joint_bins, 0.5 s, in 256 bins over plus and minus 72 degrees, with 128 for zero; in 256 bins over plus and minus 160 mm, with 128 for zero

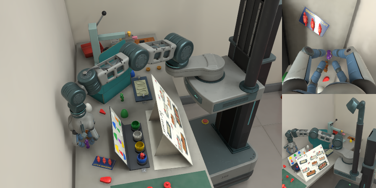R joints 15 -36 65 37 0 78 67, 725 148 57, 0 0 -100, 69 -72 0, 35, tips 0 -27 158, 27 0 158, 0 27 158, -27 0 157. Torso joints 487. Base. Camera 727 990 1026, -22 -71 -67, -94 33 -4

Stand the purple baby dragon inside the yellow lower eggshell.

128 128 129 129 128 126 128 42 128 130 128 126 128 128 128 126 128 129 128 128 128 128 128 128
